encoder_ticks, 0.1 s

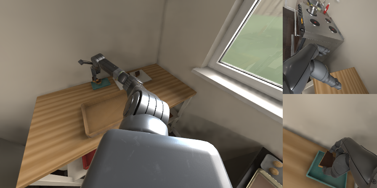R joints 29 58 5 64 43 -66 31, 490 -685 78, 20 17 -97, 63 -78 -1, 31, tips 15 15 124, 15 78 125, 6 45 63, -10 42 56, -22 42 51. L joints 50 27 -40 140 20 -93 126, 441 32 301, 46 -81 -36, -84 -53 12, 96, tips 15 12 123, 21 -106 124, 4 -106 125, -13 -107 122, -28 -104 102. Torso joints 315. Base. Head -82 45. Camera 15 -83 558, 8 -70 -71, -99 -14 3
2376,2707,2103,2771,2534,1298,2402,31,15,15,124,15,78,125,6,45,63,-10,42,56,-22,42,51,2622,2353,1595,3635,2278,990,3479,96,15,12,123,21,-106,124,4,-106,125,-13,-107,122,-28,-104,102,315,0,0,2048,1114,2559

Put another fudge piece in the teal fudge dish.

2435,2681,2069,2697,2557,1336,2307,16,16,29,122,16,64,123,6,45,63,-10,42,57,-21,41,51,2622,2354,1596,3636,2279,990,3479,96,15,12,123,21,-106,124,4,-106,125,-13,-107,122,-28,-104,102,315,0,0,2048,1114,2559
